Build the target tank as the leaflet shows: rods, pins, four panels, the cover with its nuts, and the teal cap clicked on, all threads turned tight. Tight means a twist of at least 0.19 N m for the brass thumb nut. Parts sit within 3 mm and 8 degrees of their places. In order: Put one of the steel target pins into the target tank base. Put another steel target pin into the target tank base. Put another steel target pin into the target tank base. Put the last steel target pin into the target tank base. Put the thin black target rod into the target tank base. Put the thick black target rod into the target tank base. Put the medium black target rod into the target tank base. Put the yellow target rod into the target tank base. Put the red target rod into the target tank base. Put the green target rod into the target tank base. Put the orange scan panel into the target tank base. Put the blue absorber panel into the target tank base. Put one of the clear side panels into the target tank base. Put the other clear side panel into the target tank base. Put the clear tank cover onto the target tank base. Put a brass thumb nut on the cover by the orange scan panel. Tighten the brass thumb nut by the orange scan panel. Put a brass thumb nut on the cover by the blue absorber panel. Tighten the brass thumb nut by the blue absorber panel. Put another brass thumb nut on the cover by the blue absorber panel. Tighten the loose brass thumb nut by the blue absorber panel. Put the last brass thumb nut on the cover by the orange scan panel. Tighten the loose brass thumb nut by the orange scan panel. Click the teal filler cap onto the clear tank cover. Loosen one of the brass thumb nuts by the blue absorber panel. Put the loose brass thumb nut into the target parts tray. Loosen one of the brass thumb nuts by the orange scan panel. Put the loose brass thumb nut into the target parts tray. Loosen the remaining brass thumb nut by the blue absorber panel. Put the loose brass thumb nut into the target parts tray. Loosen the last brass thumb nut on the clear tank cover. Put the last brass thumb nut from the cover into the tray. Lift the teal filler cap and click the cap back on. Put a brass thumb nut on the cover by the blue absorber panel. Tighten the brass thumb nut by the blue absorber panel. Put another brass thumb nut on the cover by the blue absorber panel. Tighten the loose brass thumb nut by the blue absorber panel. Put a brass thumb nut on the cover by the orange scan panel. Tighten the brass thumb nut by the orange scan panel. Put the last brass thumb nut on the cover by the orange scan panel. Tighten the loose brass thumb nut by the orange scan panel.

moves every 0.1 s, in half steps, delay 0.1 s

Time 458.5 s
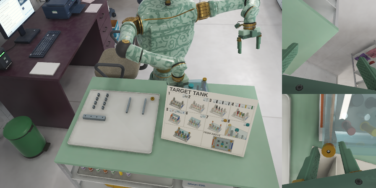C547 R532741468499600501599501517036e465668487 L644710520511592463596500528110e664675607

R499500502500602500500
R500498500500590500500e514464508
R499498502502578501500
R499498502500564500500
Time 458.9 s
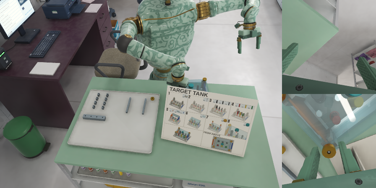C547 R532741468499600500585501448036e468661488 L644710520511592463596500528110e664675607

R500500500500546500500
R500498500500528500500
hold
hold
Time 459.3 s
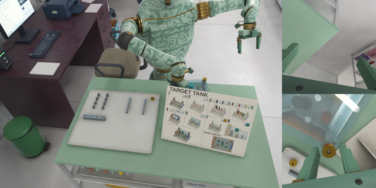C547 R532741468499600500566501425036e469657489 L644710520511592463596500528110e664675607

R499500502500500500500
R500500500500500500464
hold
hold
hold
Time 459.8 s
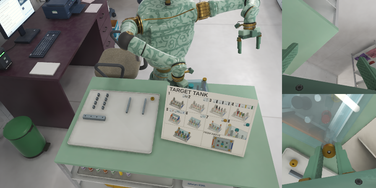C547 R532741468499600501566501425022e470657489 L644710520511592463596500528110e664675607

R499498502500478500500
R498498499500436500500
R498498499500408500500
R498496499498400499500
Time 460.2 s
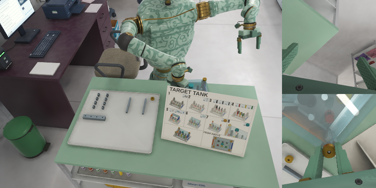C547 R532741468498600501580502441022e468659488 L644710520510592463596500528110e664675607

R498496499499398497500
R498496499501400498500
R498496499500400500500
R501496498498398499500
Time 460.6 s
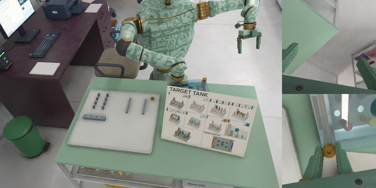C547 R532741468498600501599502511022e465666487 L644710520510592463596500528110e664675607

R501496498499398497500
R500498500499398497500
R500498500499400497500
R500498500498400499500
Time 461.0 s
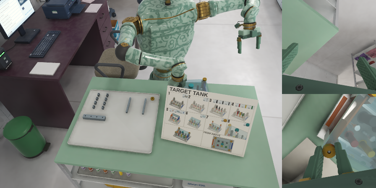C547 R532741468498600501564501577022e464673486 L644710520511592462596500528110e664675607

R500498500498398499500
R502498501499400497500
R502498501501404498500
R502498501500410500500
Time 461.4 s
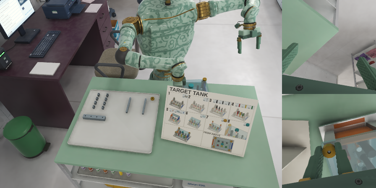C547 R532741468498600500495499600022e463679486 L644710520510592463596500528110e664675607

R502498501498424499500
R501498503498438499500
R501498503501458498500
hold
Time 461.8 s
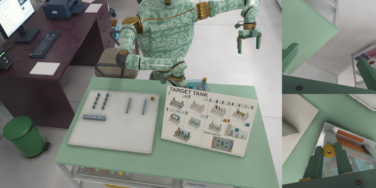C547 R532741468498600500441499581022e463683486 L644710520511592463596500528110e664675607

R501498503500496500500
hold
hold
R501498503500500500514
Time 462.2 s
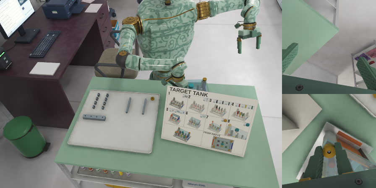C547 R532741468498600501434498575022e463684486 L644710520511592463596500528110e664675607

hold
hold
hold
R498498499500524500500
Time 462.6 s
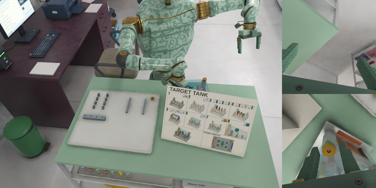C547 R532741468498600501434498575036e463684486 L644710520511592463596500528110e664675607

R499498502500566500500
R499500502500596500500
R499500502500606500500
R500498500500608500500
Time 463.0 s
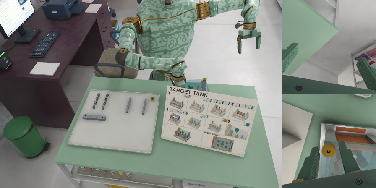C547 R532741468499600500480499598036e463680486 L644710520511592463596500528110e664675607

R500498500500606500500
R499498502502606501500
R501498503502606501500
R500498500500606500500
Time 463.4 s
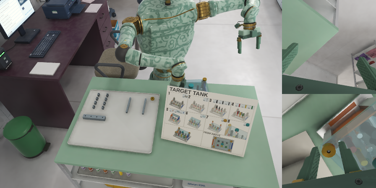C547 R532741468498600501557500582036e463674486 L644710520511592463596500528110e664675607

R500500500500606500500
R499500502500606500500
R499498502500606500500
R501498503500606500500
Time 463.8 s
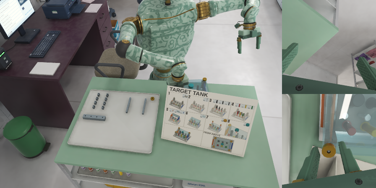C547 R532741468498600500599502517036e465668487 L644710520511592463596500528110e664675607

R499498502502600501500
R500498500500590500500e515470506
R500500500500580500500
R499500502500564500500
